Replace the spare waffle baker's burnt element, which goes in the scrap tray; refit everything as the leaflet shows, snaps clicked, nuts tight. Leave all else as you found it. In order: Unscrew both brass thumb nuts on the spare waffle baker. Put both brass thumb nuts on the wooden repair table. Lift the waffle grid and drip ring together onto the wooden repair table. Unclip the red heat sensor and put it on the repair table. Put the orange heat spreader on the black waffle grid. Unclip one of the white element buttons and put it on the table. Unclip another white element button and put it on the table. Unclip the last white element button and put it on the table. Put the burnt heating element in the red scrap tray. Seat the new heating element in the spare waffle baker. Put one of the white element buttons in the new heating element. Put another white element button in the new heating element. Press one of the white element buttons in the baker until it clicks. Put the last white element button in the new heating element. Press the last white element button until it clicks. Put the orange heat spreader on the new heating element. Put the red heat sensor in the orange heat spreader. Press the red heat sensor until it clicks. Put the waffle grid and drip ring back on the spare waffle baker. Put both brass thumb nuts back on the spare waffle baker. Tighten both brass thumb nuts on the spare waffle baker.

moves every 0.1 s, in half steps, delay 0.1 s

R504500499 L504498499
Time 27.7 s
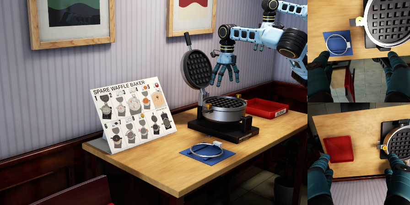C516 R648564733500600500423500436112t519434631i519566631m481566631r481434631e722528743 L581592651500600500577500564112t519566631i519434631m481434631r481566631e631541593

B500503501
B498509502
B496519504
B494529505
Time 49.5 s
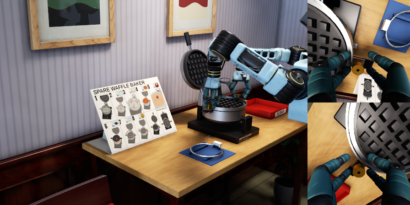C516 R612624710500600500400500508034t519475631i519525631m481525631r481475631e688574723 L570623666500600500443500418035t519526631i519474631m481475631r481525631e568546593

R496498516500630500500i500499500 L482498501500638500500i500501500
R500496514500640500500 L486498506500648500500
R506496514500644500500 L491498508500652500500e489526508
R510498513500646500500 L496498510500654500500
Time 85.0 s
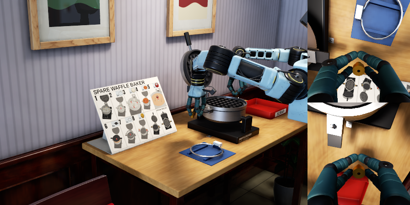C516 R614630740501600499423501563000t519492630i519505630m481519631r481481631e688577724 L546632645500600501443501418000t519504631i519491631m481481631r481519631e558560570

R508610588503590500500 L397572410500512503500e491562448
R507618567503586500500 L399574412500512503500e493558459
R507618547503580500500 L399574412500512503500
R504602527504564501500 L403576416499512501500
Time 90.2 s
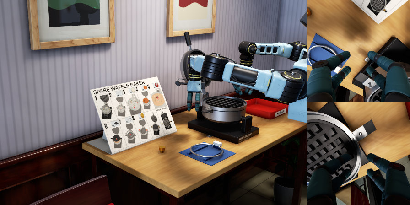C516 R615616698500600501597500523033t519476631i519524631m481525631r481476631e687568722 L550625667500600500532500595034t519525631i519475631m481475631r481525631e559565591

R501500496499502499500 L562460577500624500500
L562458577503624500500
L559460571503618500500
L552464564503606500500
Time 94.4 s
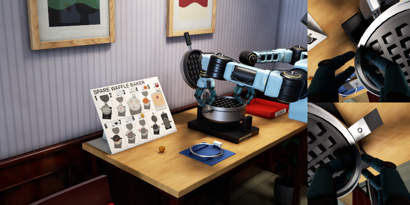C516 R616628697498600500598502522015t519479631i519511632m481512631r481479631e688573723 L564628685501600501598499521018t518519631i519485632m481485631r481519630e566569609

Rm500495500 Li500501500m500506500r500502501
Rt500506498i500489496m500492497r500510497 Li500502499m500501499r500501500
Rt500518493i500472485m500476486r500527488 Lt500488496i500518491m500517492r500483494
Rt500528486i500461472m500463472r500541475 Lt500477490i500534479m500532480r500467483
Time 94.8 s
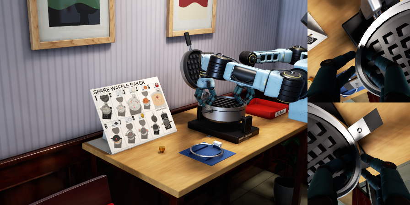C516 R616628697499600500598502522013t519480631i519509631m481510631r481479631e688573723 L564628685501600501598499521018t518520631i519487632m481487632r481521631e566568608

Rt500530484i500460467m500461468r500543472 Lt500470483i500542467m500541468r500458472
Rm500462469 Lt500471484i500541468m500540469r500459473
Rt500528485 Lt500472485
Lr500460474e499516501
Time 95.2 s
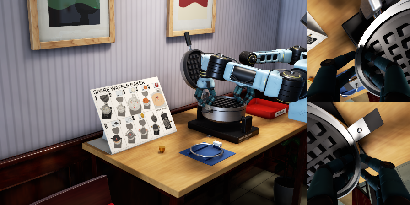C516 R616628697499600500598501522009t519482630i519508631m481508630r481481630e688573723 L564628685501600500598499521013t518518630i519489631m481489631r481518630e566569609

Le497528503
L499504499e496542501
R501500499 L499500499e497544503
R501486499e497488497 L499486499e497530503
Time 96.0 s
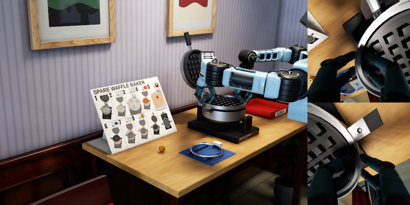C516 R616624697500600500597500522010t518482630i519508631m481508630r481481630e688570723 L564624685500600500598500522013t518518630i519489631m481490631r481518630e565574608

R549456536500472500500 L561456488500472500500
R565468546501466501500 L582466486500466500500
R573476551500462500500 L595474485500462500500
R573482551500462500500 L601480485500460500500
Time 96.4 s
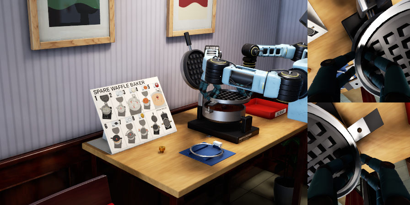C516 R622618702499600500594501535010t518482630i519508630m481508630r481481630e697569725 L573618684500600501594500535013t518518630i519489631m481490631r481518630e565571608

R572486553500460500500 L601482485500460500500
R570488551501460499500 L602486487500460500500
R570488551501460499500 L605486487499460499500
R569490550501460499500 L608488487499460499500
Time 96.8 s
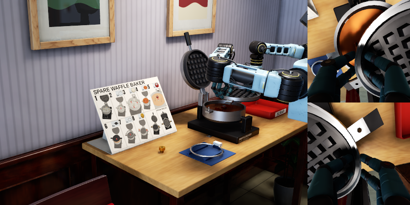C516 R633616711499600500584501554010t518482630i519508630m481508630r481481630e709571726 L588616683499600501585501553013t518518630i519489631m481490631r481518630e567570610

R568490549500460500500 L609490488499460499500
R565492549500460500500 L610492490500460500500i500540470
R563496547500462500500 L612494491501460499500
R560502544501462499500 L610500492501460499500
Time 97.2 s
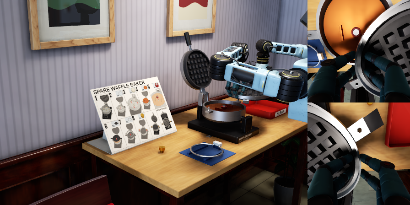C516 R643615718499600499571501571009t518482630i519507630m481507630r481481630e720572725 L605615682499600500572501570013t518518630i519489631m481490631r481518630e571568615

R559508543501462499500 L610506492501460499500
R555514541501460499500 L612514494500460500500
R552522541501460499500 L610522495500460500500
R546532539500460500500 L608532495500460500500
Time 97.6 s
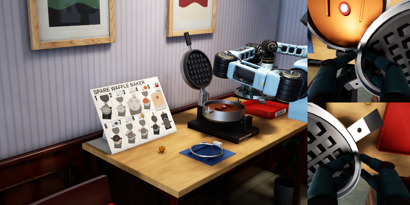C516 R651617725500600499555501584009t518482630i519507630m481507630r481481630e728574723 L622617682499600500556500583013t518518630i519489631m481490631r481518630e577568622

R541542536500460500500 L605542495501460499500
R532552533500460500500 L598552494501460499500
R525560528503462500500 L591560495501460499500
R515568524503462500500 L582568492500460500500
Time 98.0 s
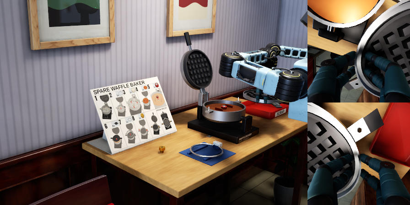C516 R657624731500600499536501593009t518482630i519507630m481507630r481481630e733577721 L638624682499600500537500593013t518518630i519489631m481490630r481518630e584570629

R507574521503460500500 L575572494500460500500
R497576517501460501500 L568578492500460500500
R489580514500460500500 L562580492501460499500
R482582510501460501500e479514510 L557582492501460499500
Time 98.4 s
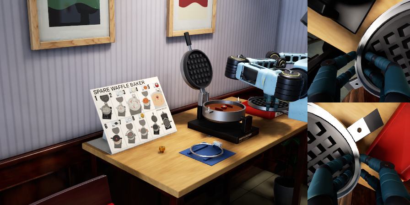C516 R658636734500600499516501599009t518482630i519507630m481507630r481481630e734580721 L649635682499600499517501599013t518519630i519490630m481490630r481518630e592575634

R476584507501460501500e469514511 L552584493501460499500m499538470r499459472e541534522
R473584504501460501500 L545584495501460499500
R470582501503462500500 L542584495500460500500
R467580498503462500500 L538580496500462500500e538546513
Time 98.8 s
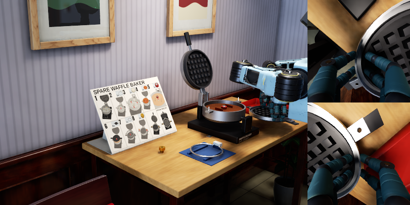C516 R655649735500600499495501600009t518482630i519507630m481507630r481481631e729582723 L657649682499600499496501600013t518519630i519490630m481490630r481518630e598581637

R469574497501468501500 L533574496500466500500i499538471r499459472e535550510
R476560498501476501500 L524560496501476499500
R486544500 L514544494
L507526493
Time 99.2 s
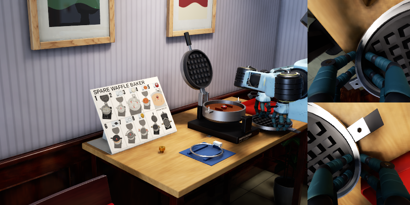C516 R651661734501600499479502598009t518482630i519507630m481507630r481480631e724586724 L661660683500600499480501598013t518519630i519490630m481490630r481518630e603587638

R497510500
L503502492501498501500
hold
hold
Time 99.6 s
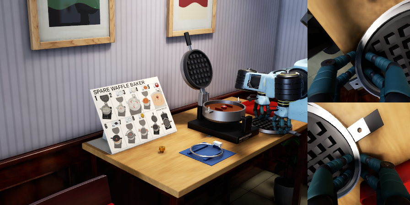C516 R651663734501600499477501597009t518482630i519507630m481507630r481481631e723586724 L662662683500600500478500598013t518519630i519490630m481490630r481518630e603588638

hold
Rt500519492i500472482m500474483r500531485 Lt501480492i499527484m499527484r499471485
Rt500505499i500493497m500493497r500508498 Lt500495498i500507497m500507497r500492497
Rt500498500i500502500m500502500r500498500 Lt500501500i500498500m500498500r500502500
Rt500497500i500504500m500504500r500497500 Lt500503500i500496500m500496500r500503500
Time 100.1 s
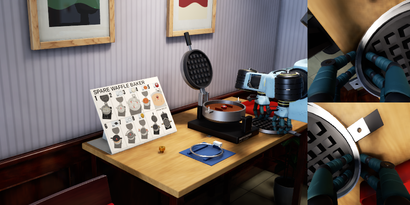C516 R651662734501600499477501597012t518480631i519508630m481508630r481479631e723586724 L662662683499600500478500598016t518521630i519489631m481490631r481521630e603588638

R497502500t500496500i500505500m500505500r500496500 Lt500505500i500491500m500491500r500505500
R497500500 L501498496t500506500i500486500m500485500r500506500
R499482499t500498500 L500480497t500507501m500488501r500507501
R497462497501504501500 L499456499500502500500t501506501r500507501
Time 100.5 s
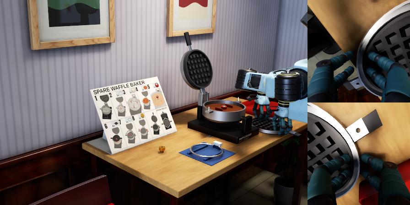C516 R650662735500600499477501597020t518476630i519513630m481512630r481475631e723586724 L662662682499600500478500597034t518528630i519478631m481478631r481526630e603588638

R492434491501520501500r500499500 L490426499500512500500t501500501m500497500r500502501
R483414483500540500500t500501500i500505500m500506500r500501500 L479404498500524500500t500496500r500498500
R471396473500562500500t500502500i500509500m500509500r500503500 L452392500500536500500
R459384467500576500500i500509500m500509500r500503500e473464510 L426388502499546499500r500497500
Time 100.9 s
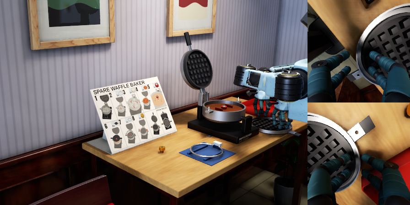C516 R649651733499600500493500600023t518477630i519516630m481516630r481475631e724583724 L659650683499600500487500599036t518527631i519474631m481475631r481527631e599582637

R452376460499586499500t500501501m500506501 L401394505499550499500
R448372459499590499500t500500501 L384404508499552499500
R448374456499590499500i500502501m500502501 L373414508500554500500
R449380457500588500500 L366424509499554501500
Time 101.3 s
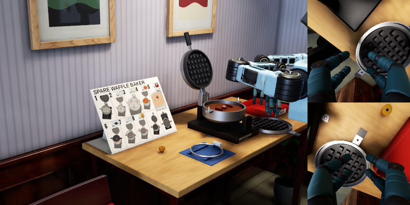C516 R641632728499600500538500592029t518477631i519522631m481522631r481477631e718577725 L643634684500600500514500599035t518526631i519474631m481475631r481526631e588575631

R458398463500576500500 L361434507499554501500
R466418471500560500500 L357440509499552501500
R479448481499538499500 L354446509500552500500
R489472489 L354450509501552501500
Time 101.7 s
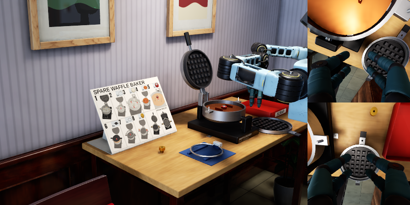C516 R635618723499600500568500573030t518477631i519523631m481523631r481477631e711573726 L622625686500600500541500591035t518526631i519474631m481475631r481526631e578571623

L354458509501552501500
L359468507501550501500
L381490505500542500500
L409508502499534501500
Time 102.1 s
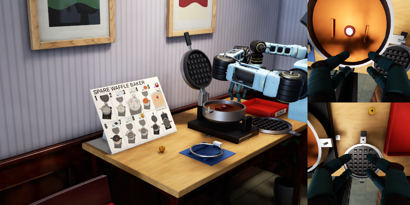C516 R634617723500600499571500571030t518477631i519523631m481523631r481477631e711572726 L600619687501600500563499577035t518526631i519474631m481475631r481526631e571570616

L446514500499522501500
hold
L490504499
L499500499501502501500
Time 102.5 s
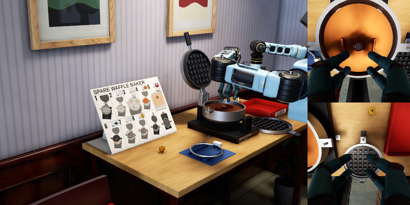C516 R634617723500600499571500571030t518477631i519523631m481523631r481477631e711572726 L593621688500600499570500571035t518526631i519474631m481475631r481526631e570571615

hold
L500500497
Rt500494500i500505500m500506500r500494501 L500502497m500501500
Rt500482500i500517500m500518500r500482501 L499518499t500495499i500507499m500508499r500492499
Rt500471500i500528500m500529500r500471500 L499536499t501500500i500500501m500501500r500499500
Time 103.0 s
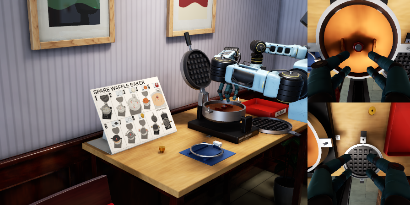C516 R634617723500600499570500571040t518472632i519527632m481528631r481473631e711572726 L593622688500600500571500571034t518525631i519475631m481476631r481525631e570572615

Rt500468500i500533500m500533500r500467500 L499550499t500493499i500510498m500510498r500490498
Rt500478499i500524499r500476499 L499554499501500501500t500501501i500499501m500497501r500502501
L497548497
L499542496i500496501m500495501
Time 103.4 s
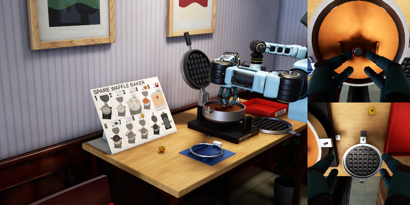C516 R634617723500600499570500571100t518441631i519558632m481558632r481442632e711572726 L593630688500600500571500571028t518523631i519479631m481479631r481522631e570575615

Lt500501500
L500514497r500501500
Ri500501500
hold
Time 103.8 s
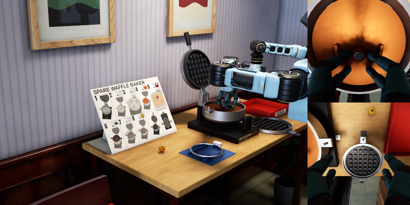C516 R635617723500600499570500571104t518440631i519560631m481560631r481440631e711572726 L593633688499600500571500571031t518524631i519476631m481476631r481524631e570577615

hold
Lt500495500i500505500m500505500r500495500
L501500496
Lt500495500i500505500m500505500r500495500
Li500500499m500505500r500495500
Lt500500499m500505500r500495500
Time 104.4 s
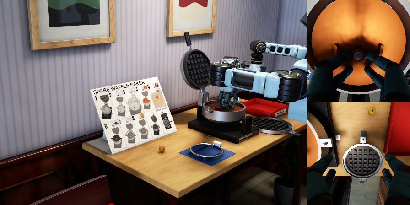C516 R634617723500600499570500571104t518440631i519560631m481560631r481440631e711572726 L593633688499600500571500571025t518520631i519479631m481481631r481519631e570577615

L500500497m500505500r500495500
Lm500505500r500495500
Li500499500m500505500r500495500
Lt500501501m500505500r500495500
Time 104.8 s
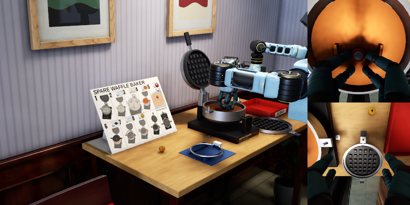C516 R635617723500600499570500571104t518440631i519560631m481560631r481440631e711572726 L593633688499600500571500571027t518521631i519478631m481486631r481515631e570577615

L500502497m500505500r500495500
Lm500505500r500495500
L500504497m500505500r500495500
Lm500505500r500495500
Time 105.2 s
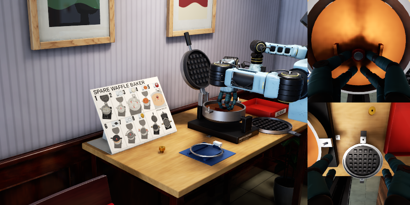C516 R635617723500600499570500571104t518440631i519560631m481560631r481440631e711572726 L593633688499600500571500571028t518522631i519477631m481491631r481509631e570577615

Lt500493498i500508498m500508496r500492496
Lt500479491i500529488m500526483r500473483
Lt500468483i500544473m500540466r500460466
L500498497t500467480i500546467m500542460r500458460
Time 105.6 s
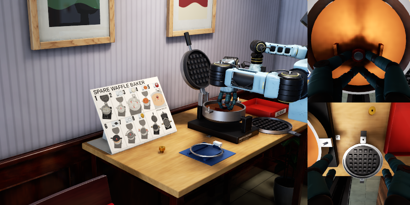C516 R635617723500600499570500571104t518440631i519560631m481560631r481440631e710572726 L593633688500600500571500571022t518518630i519480630m481495630r481506630e570577615

L499494496t500468481r500459461
L499490496
L499486496t500469482
L500482494
